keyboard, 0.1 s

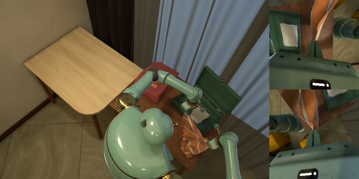R 484 1295 441, -15 95 27, 89 1 46, 2. L 382 1293 639, 6 99 -12, -89 0 -46, 2. Base. Camera 1615, 1 84 54, 100 -2 0

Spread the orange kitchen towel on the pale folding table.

R> r9 z2 L> r9 x2
